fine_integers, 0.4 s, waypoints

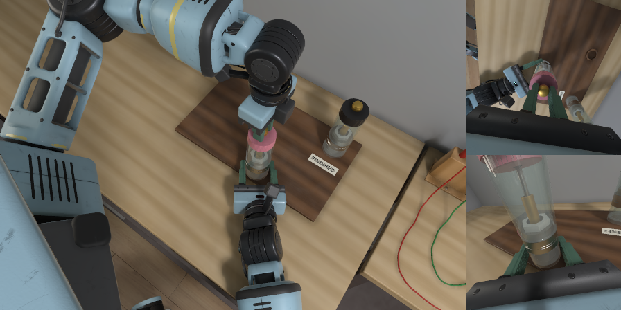R 486 296 37, 33 91 -27, 94 -34 0, 57. L 487 298 199, 0 0 -100, 82 57 0, 21. Base. Camera 310 -16 774, 16 43 -89, 94 -33 1
48596,29575,3690,-16898,-11854,-12914,5716,48670,29766,19862,14582,27787,-1,2055,0,0,0

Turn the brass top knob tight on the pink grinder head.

48601,29577,3716,-16894,-11830,-12896,4600,48705,29825,19656,25777,17928,9,0,2,-2,0
